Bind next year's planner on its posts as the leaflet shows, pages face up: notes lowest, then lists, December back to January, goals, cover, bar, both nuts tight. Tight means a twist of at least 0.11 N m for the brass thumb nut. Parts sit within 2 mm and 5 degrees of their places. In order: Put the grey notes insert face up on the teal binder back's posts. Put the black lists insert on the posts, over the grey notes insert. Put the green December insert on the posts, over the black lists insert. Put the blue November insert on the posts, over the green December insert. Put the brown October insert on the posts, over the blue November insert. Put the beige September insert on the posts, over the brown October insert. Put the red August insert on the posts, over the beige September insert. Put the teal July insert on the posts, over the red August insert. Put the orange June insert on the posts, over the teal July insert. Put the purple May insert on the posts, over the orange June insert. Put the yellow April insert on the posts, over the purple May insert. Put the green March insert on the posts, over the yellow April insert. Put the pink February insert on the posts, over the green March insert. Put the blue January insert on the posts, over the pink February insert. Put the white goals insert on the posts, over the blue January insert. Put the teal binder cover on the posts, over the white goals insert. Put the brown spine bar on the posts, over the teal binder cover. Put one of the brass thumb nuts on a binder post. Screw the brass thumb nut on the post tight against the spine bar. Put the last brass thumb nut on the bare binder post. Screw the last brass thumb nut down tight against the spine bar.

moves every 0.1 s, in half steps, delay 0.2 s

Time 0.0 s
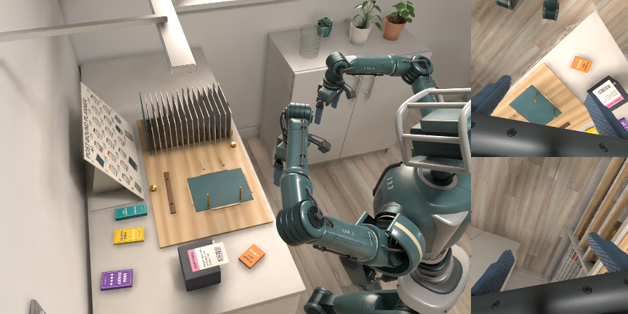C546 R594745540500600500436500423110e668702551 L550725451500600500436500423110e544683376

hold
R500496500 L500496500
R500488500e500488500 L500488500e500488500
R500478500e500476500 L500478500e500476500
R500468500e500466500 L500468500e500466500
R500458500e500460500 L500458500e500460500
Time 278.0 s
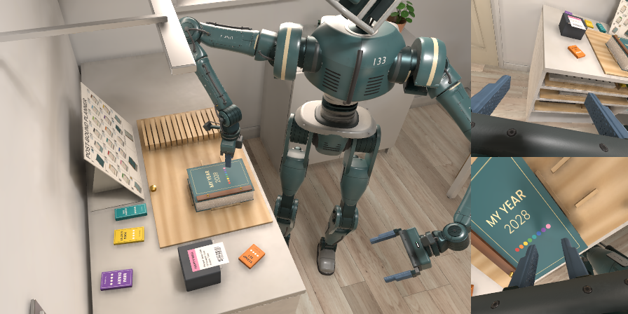C546 R506775511500600499524501597036e472668554 L613765401411546493488492599110e701715464

R510520578500534500500
R511526581501532498500
R510528583503532499500
R508530584502532501500
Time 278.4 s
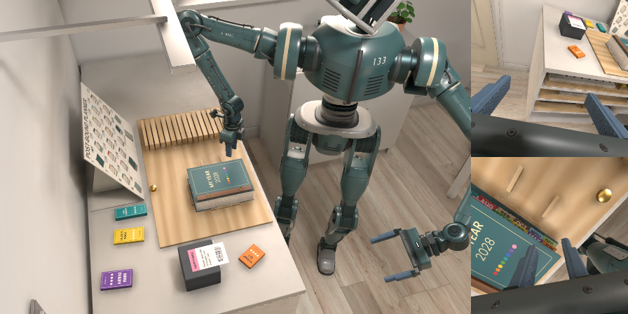C546 R508779527500600499547501588036e473663555 L613765401411546493488492599110e701715464

R508530582500532500500
R509530580500530500500
R510526572500528500500
R507518551500520500500
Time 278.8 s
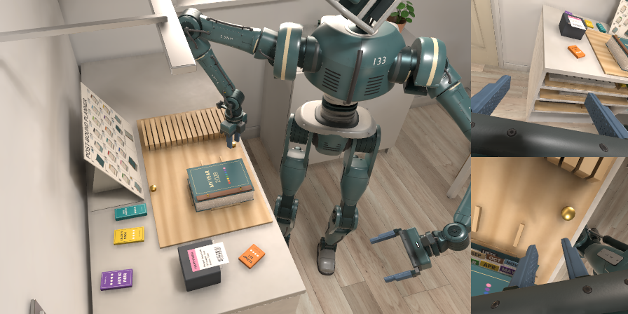C546 R510785545500600500566500575036e473666557 L613765401411546493488492599110e701715464

R504512531500512500500
R502506513
R500502506500502500500
hold
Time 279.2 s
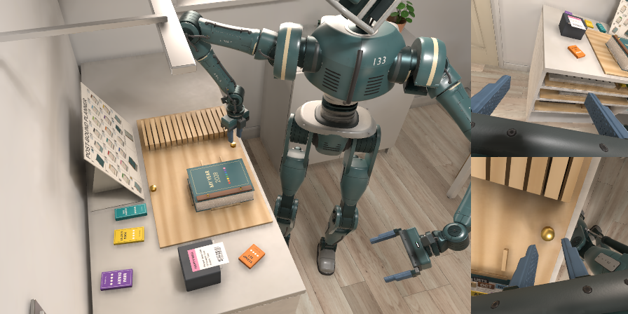C546 R511788552500600500573500568036e473669558 L613765401411546493488492599110e701715464

hold
R498502499
R498510499
R496522501
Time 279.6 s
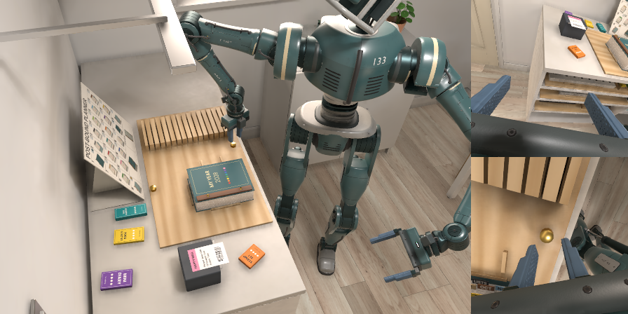C546 R511788553500600500574500568036e473669558 L613765401411546493488492599110e701715464

R493532502
R493538502
R496536501
R498530499
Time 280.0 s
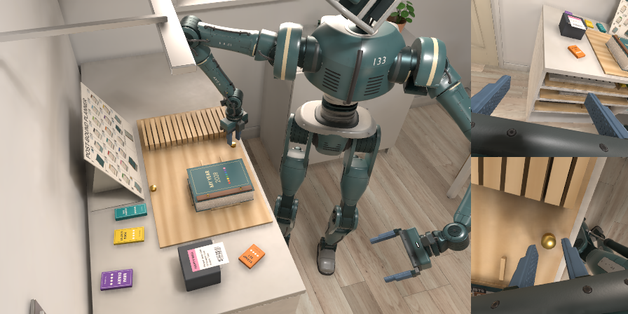C546 R510796553500600500573500568036e472674558 L613765401411546493488492599110e701715464

R500520500
R500512500
hold
R499506502500500500464
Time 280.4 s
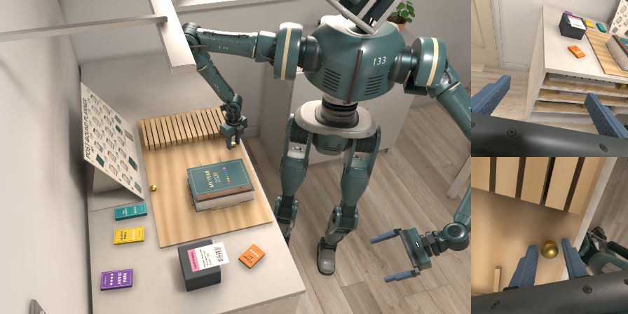C546 R510799553500600500573500568036e472678557 L613765401411546493488492599110e701715464

hold
hold
hold
hold
hold
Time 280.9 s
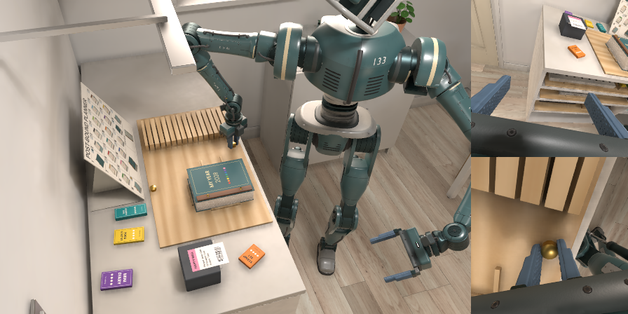C546 R510799553500600500573500568023e472678557 L613765401411546493488492599110e701715464

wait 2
R500498489500498500500
R501486475499494502500
R506466453500488500500
R508450437500484500500
R508442424500482500500
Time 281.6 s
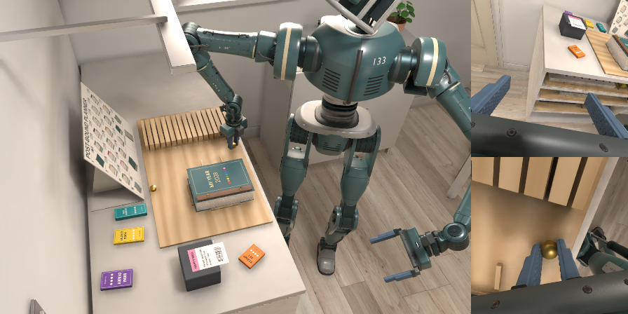C546 R510797550500600500571500570022e472676557 L612765401411546493488492599110e701715464

R510440421500482500500
R511442419500480500500
R511450417500478500500
R511462412500478500500
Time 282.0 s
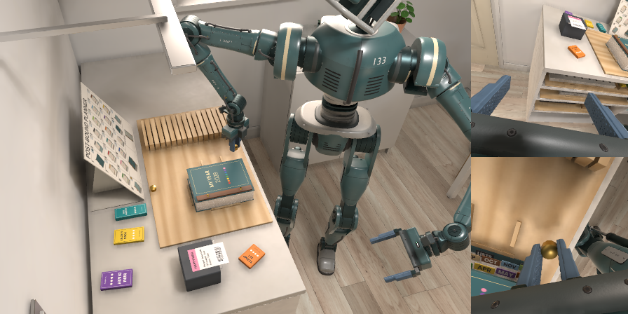C546 R512784534500600500562500579022e473669557 L613765401411546493488492599110e701715464

R510472408500478500500
R511482406500478500500
R512490402500478500500
R513496400500478500500
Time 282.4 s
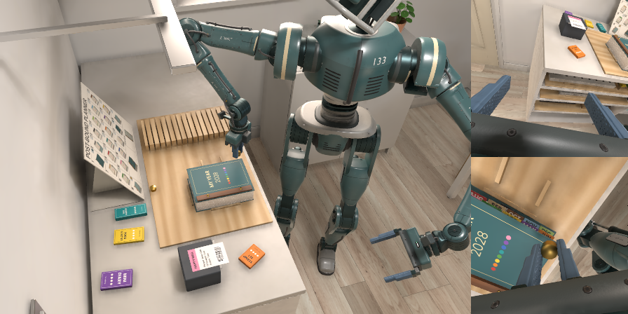C546 R514777516500600501548500588022e472676555 L613765401411546493488492599110e701715464

R511498400497478501500
R510498402497478501500e510584450
R511498410500480500500
R509498433500484500500
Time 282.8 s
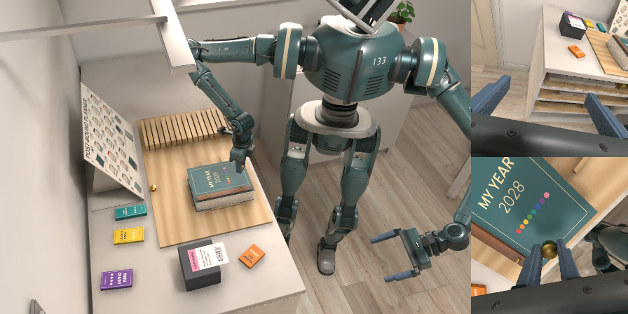C546 R517776495500600500533500594022e472696547 L613765401411546493488492599110e701715464

R506498460500490500500
R502498482
R501500492
hold
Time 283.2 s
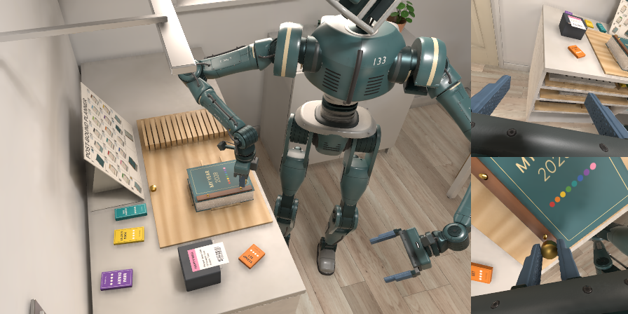C546 R519775482500600501523500597022e474703541 L613765401411546493488492599110e701715464

hold
hold
R495502502
R490506503
R488514504500498500500
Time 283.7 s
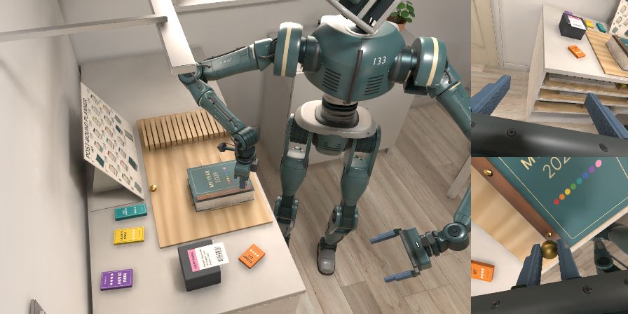C546 R519775482500600500523500597022e474703541 L613765401411546493488492599110e701715464

R490520503
R495518502
R500514500
R500508500
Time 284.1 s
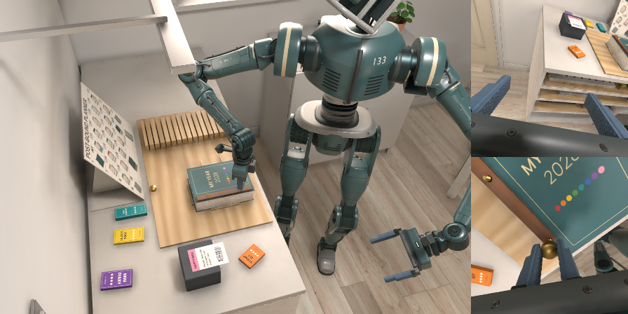C546 R516778482500600500522500598022e474703541 L613765401411546493488492599110e701715464

hold
R500500500
hold
hold
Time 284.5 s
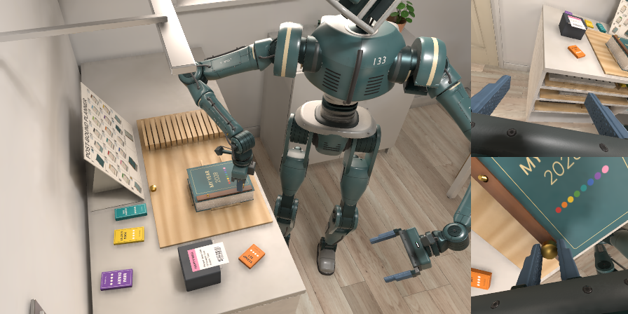C546 R516780482500600500522500598022e474704541 L613765401411546493488492599110e701715464

R500504500
R500508500
R500512500
R500512500
R500510500
R500500500
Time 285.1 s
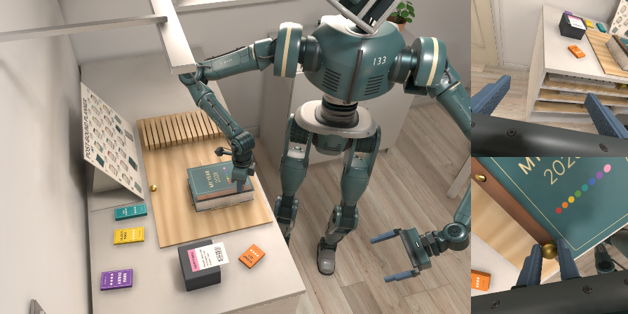C546 R516782482500600500522500598022e475705541 L613765401411546493488492599110e701715464

hold
hold
hold
hold
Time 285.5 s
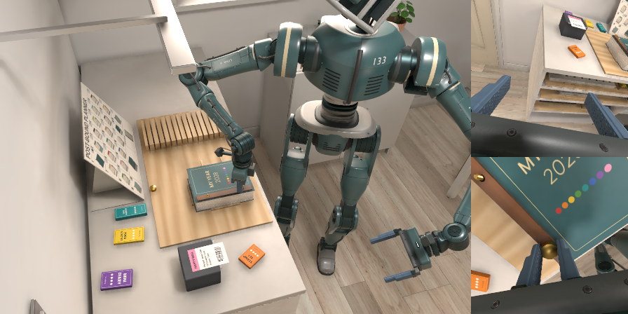C546 R516782482500600500522500598022e475705541 L613765401411546493488492599110e701715464

hold
R500500500498548499500
R500500500498594499500
R500500500499612502500
R501500498497612501500
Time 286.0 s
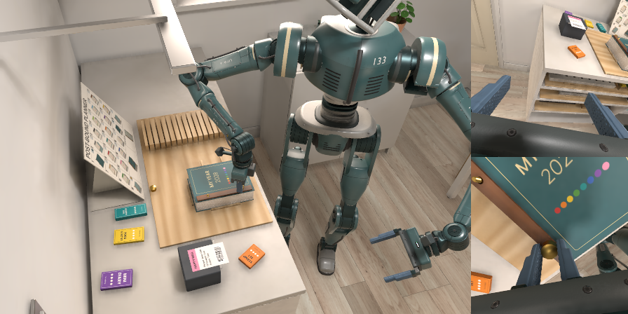C546 R516782482500600500544500590022e475705542 L613765401411546493488492599110e701715464

R501500498497614501500
R501500498497614501500
R501500498497614501500
R498500499497614501500
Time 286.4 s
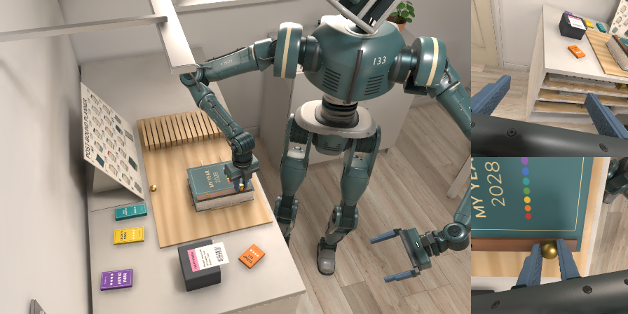C546 R516782482500600500596500530022e476708543 L613765401411546493488492599110e701715464

R498500499498616499500
R498500499498616499500
R498500499497614501500
R498500499497614501500
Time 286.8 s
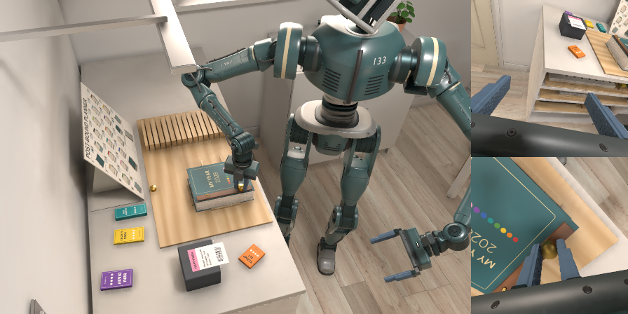C546 R517782482500600500586500449022e477710545 L613765401411546493488492599110e701715464

R498500499498614499500
R498500499498614499500e506512507
R498500499498614499500
R498500499498616499500
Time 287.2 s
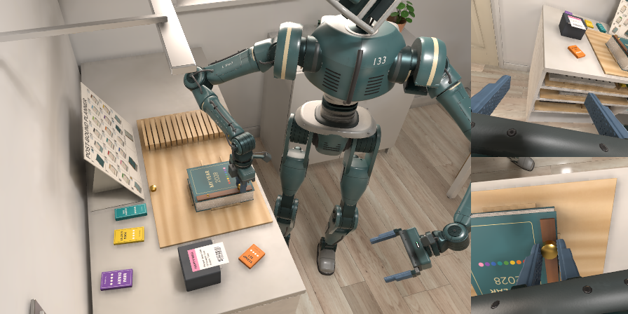C546 R517782482500600500521500402022e479714546 L613765401411546493488492599110e701715464

R498500499497616501500
R498500499497606501510
R498500499497568501509
hold
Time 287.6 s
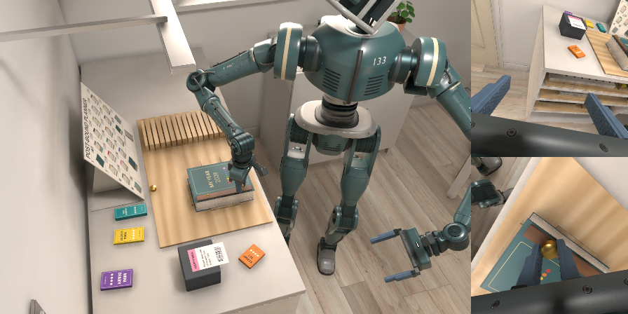C546 R517782482500600500442500419022e481719548 L613765401411546493488492599110e701715464

R502502501500504500500
hold
hold
hold
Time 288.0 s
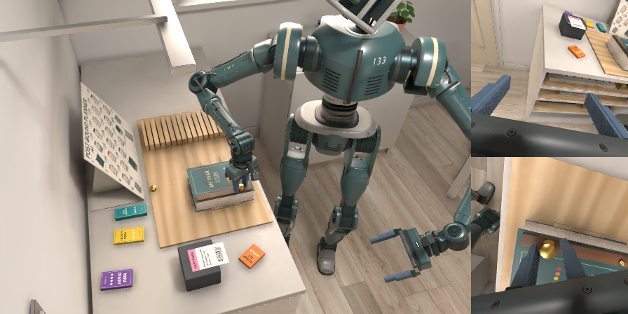C546 R516782482500600500426500432031e482719549 L613765401411546493488492599110e701715464

R500498500500486500500
R500496500500466500500
R501496498500434500500
R501498498500408500500
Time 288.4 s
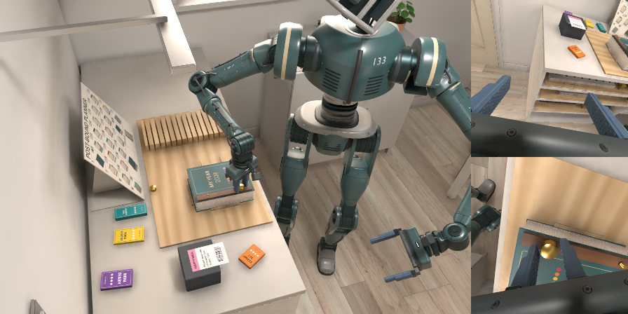C546 R516781482500600500435500424031e481718549 L613765401411546493488492599110e701715464

R500500500500396500500
R500500500500392500500
R500500500502392501500
R500500500502392501500
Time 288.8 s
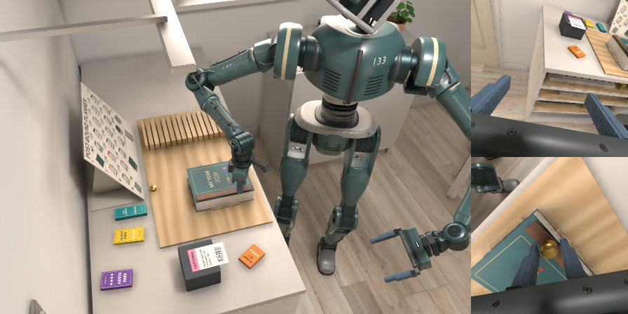C546 R516781482500600499500499400031e479714547 L613765401411546493488492599110e701715464

R500500500502392501500
R500500500500392500500
R502500501500392500500
R499500502502392501500
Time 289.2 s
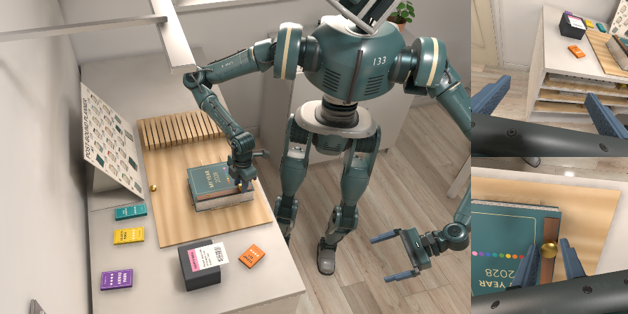C546 R516781482500600499571500429031e477711545 L613765401411546493488492599110e701715464

R500500500502392501500
R500500500502392501500
R500500500502392501500
R500500500500392500500
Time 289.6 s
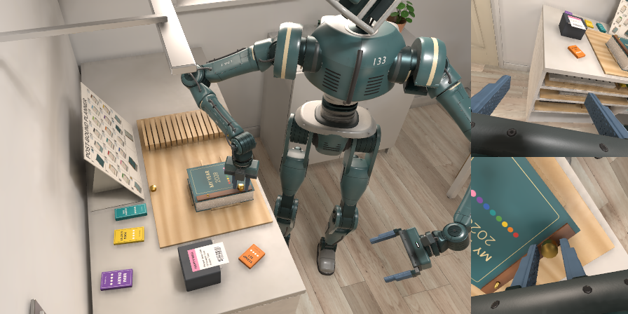C546 R516781482500600500600500500031e476708544 L613765401411546493488492599110e701715464

R500500500500392500500
R500500500502392501500
R500500500502392501500
R500500500500392500500
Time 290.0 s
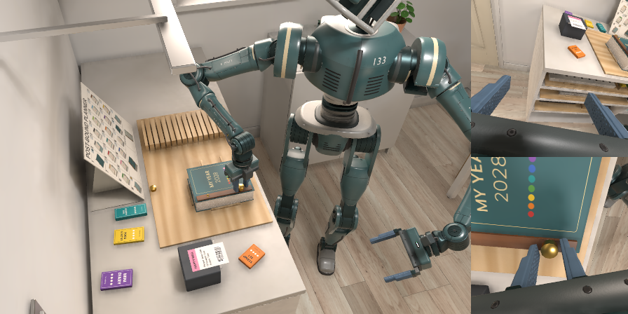C546 R517781482500600500571500571031e475706542 L613765401411546493488492599110e701715464

R500500500500392500500
R500500500500392500500
R498500499502392501500
R500500500501392503500
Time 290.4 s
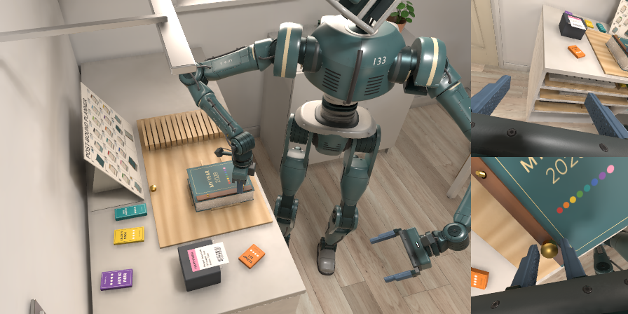C546 R516781482500600500490500599031e475705542 L613765401411546493488492599110e701715464

R500500500500392500500
R500498500500392500500
R500500500500392500500
R501500498500392500500
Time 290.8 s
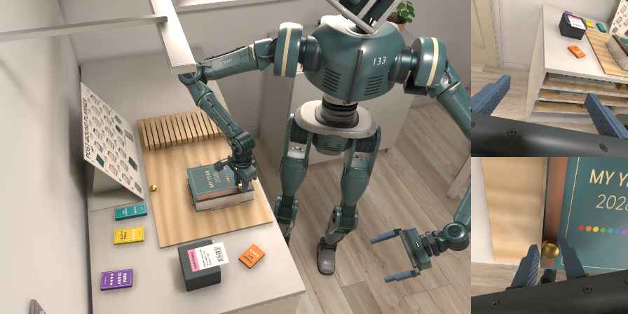C546 R516781482500600500429500571031e474703541 L613765401411546493488492599110e701715464

R500500500502392501500
R500500500501392503500
R500500500500392500500
R500500500500400500500
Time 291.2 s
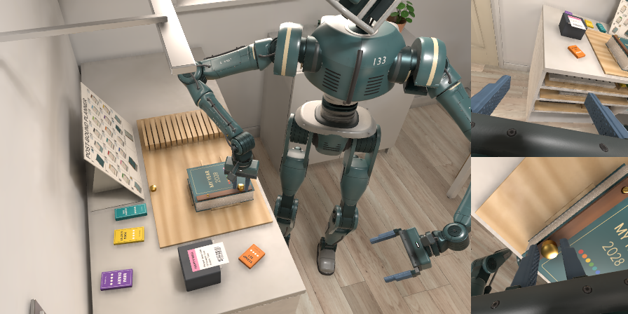C546 R516781482499600500400499500031e474702540 L613765401411546493488492599110e701715464

R500500500500436500500
R500500500500474500500
hold
R500500500500500500483
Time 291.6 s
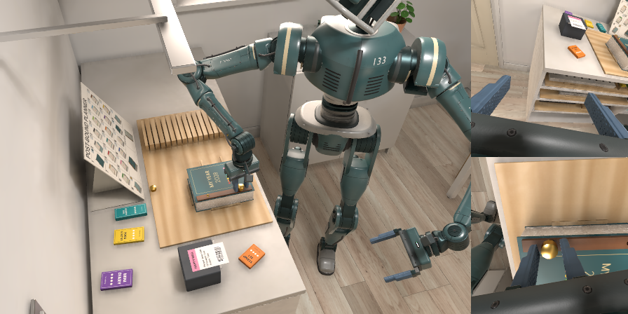C546 R516781482500600499412500453031e474701539 L613765401411546493488492599110e701715464

hold
hold
hold
hold
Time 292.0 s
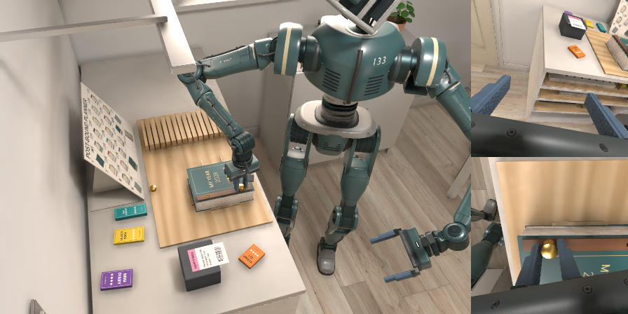C546 R516781482500600500412500453023e474701539 L613765401411546493488492599110e701715464

hold
R500500500500546500500
R500500500500590500500e500500500
R500500500498608499500
R500500500498610499500
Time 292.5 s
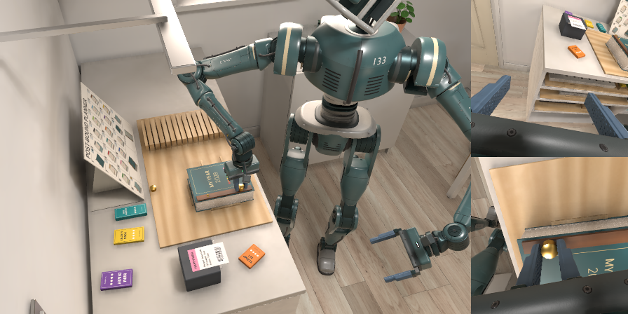C546 R516781482500600500402500482023e474702539 L613765401411546493488492599110e701715464

R500500500498610499500
R500500500500610500500
R500500500499610497500
R500500500499610497500
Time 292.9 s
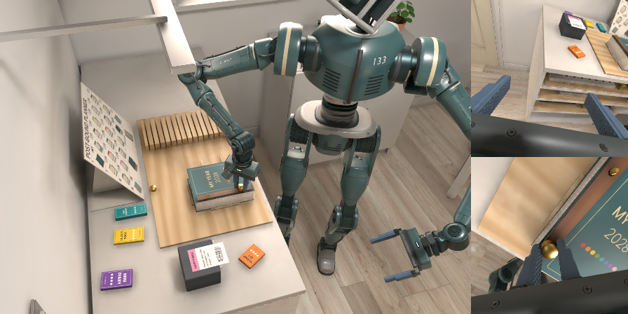C546 R516781482499600500418500558023e474703540 L613765401411546493488492599110e701715464

R500500500498610499500
R500500500500610500500
R500500500498610499500
R500500500498610499500
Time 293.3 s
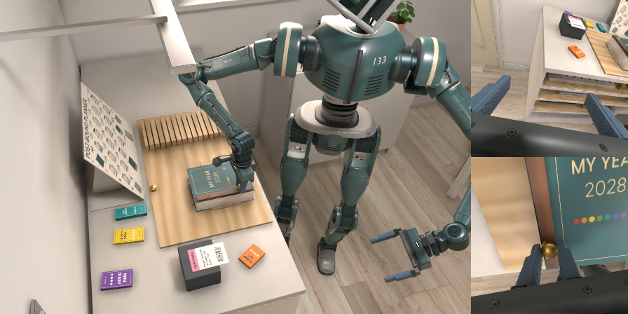C546 R516781482500600500485500599023e475704541 L613765401411546493488492599110e701715464

R500500500498610499500
R501500498498610499500
R501500498498610499500
R501500498498612499500e501504503
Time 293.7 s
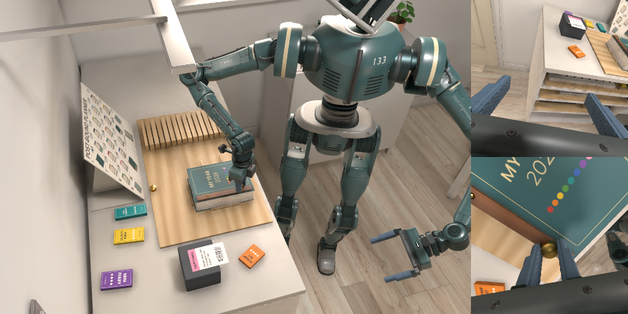C546 R516781482500600500568500574023e475706542 L613765401411546493488492599110e701715464

R501500498498610499500
R501500498498610499500
R501500498498610499500
R501500498498610499500
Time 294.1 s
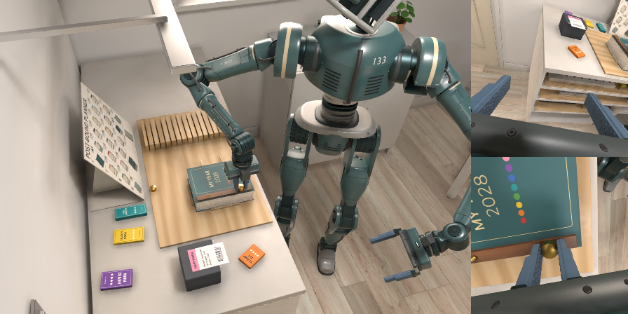C546 R516781482500600500599500512023e476708543 L613765401411546493488492599110e701715464

R501500498498610499500
R501500498498610499500
R501500498498610499500
R501500498498610499500
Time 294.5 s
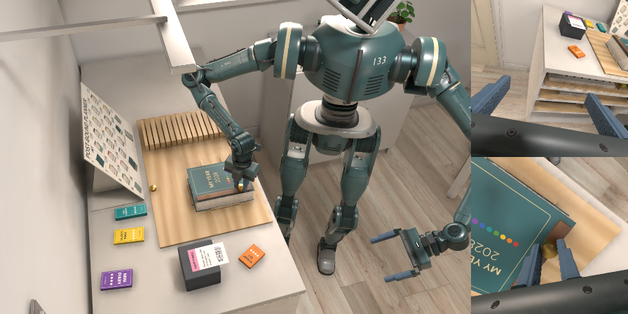C546 R517781482500600500578500437023e477710545 L613765401411546493488492599110e701715464

R500500500497610501500
R500502500497610501500
R500502500498610499500e507512509
R500502500498612499500
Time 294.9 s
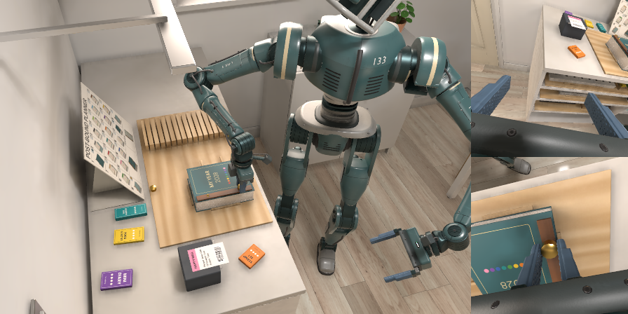C546 R517782482499600500510500400023e479714546 L613765401411546493488492599110e701715464

R500502500498612499500
R500502500498602499510
R500502500498566499508
hold
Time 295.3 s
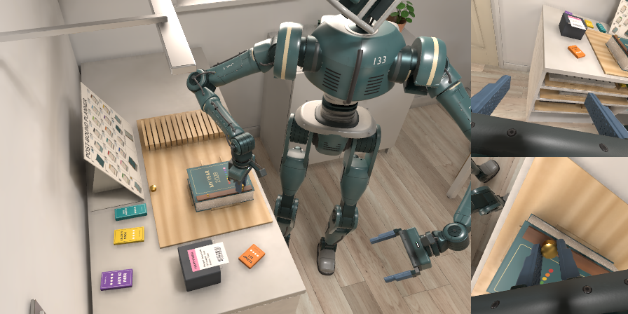C546 R517782482500600500436500423025e481718548 L613765401411546493488492599110e701715464

hold
hold
hold
R500498500499486502500
R500498500501466503500
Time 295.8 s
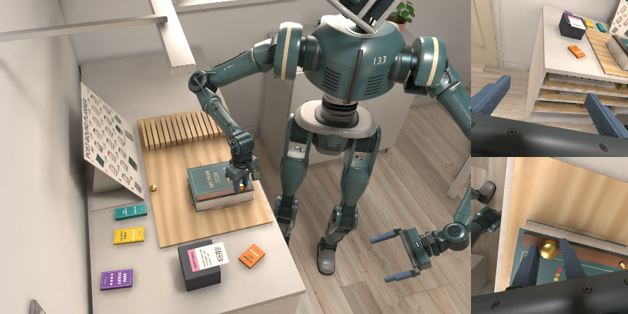C546 R517782482500600500428500430031e482719549 L613765401411546493488492599110e701715464

R500500500502436501500
R500500500502408501500
R500500500500396500500
R501500498501392498500
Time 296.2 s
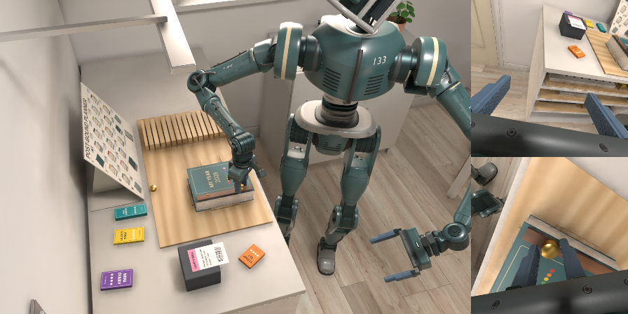C546 R516782482499600500464500407031e480716547 L613765401411546493488492599110e701715464

R500500500503392499500
R498500499502392501500
R500500500500392500500
R500500500500392500500
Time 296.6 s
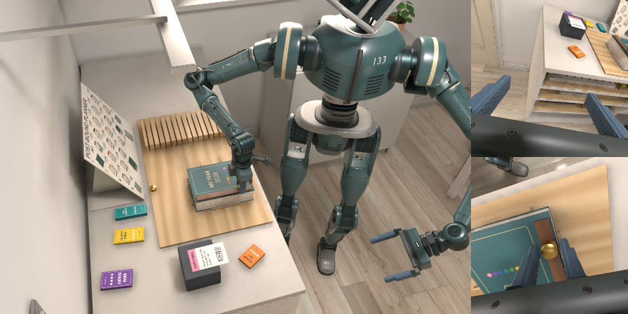C546 R516782482500600500540500408031e478712545 L613765401411546493488492599110e701714464

R500500500502394501500
R500498500502394501500
R500500500502392501500
R500500500500392500500
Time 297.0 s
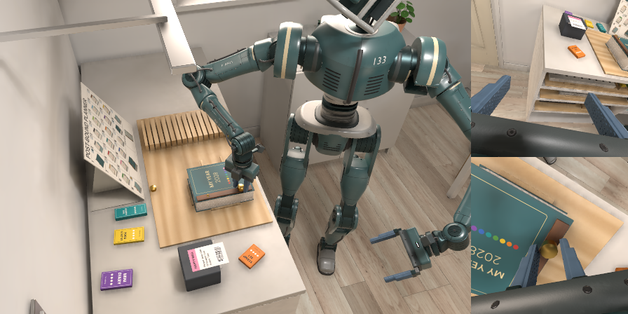C546 R516782482500600500593500463031e477709544 L613765401411546493488492599110e701715464

R500500500500392500500
R500500500502392501500
R500500500502392501500
R500500500502392501500
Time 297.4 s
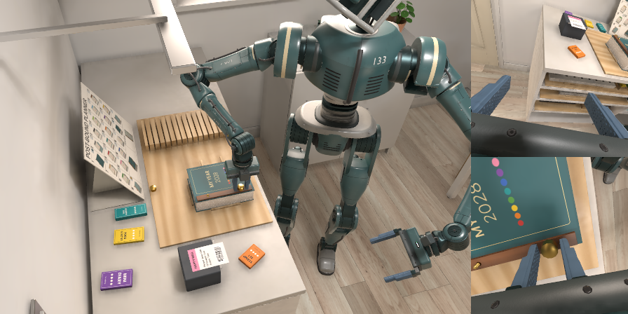C546 R517782482500600500592501540031e476707543 L613765401411546493488492599110e701715464

R500500500502392501500
R500500500500392500500
R500500500500394500500
R500500500500394500500
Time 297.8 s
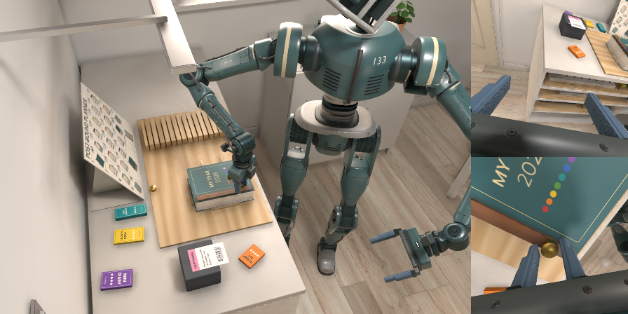C546 R516782482500600500537500593031e475705542 L613765401411546493488492599110e701715464

R500500500502392501500
R500500500502392501500
R500500500502392501500
R500500500500392500500
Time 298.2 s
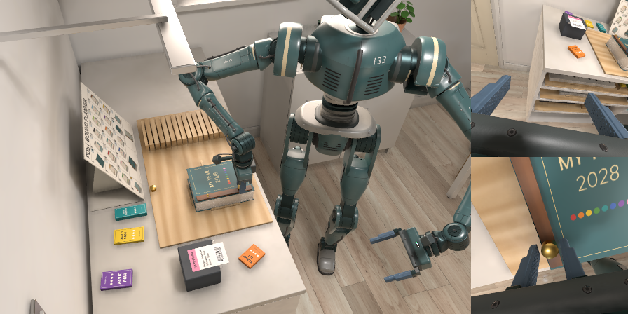C546 R517782482500600500461500592031e475704541 L613765401411546493488492599110e701715464

R500500500500392500500
R500500500500392500500
R500500500502392501500
R500500500502392501500
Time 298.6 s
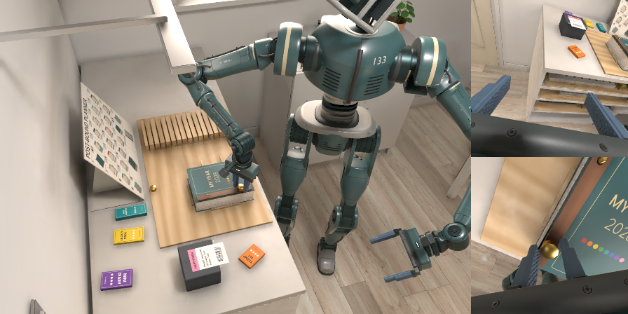C546 R517782482500600500407500537031e474703540 L613765401411546493488492599110e701715464

R500500500500392500500
R500500500500400500500
R500500500500436500500
hold
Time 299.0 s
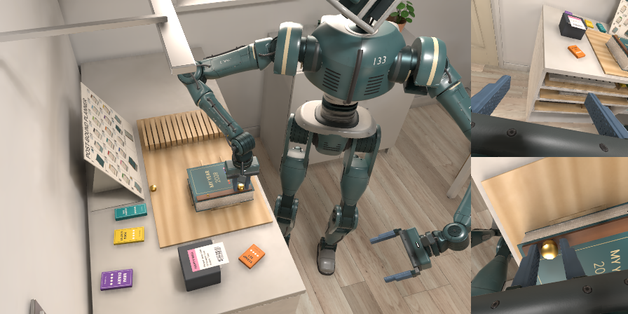C546 R516782482500600500407499463031e474701539 L613765401411546493488492599110e701714464

hold
R500498500500500500484
hold
R500500500
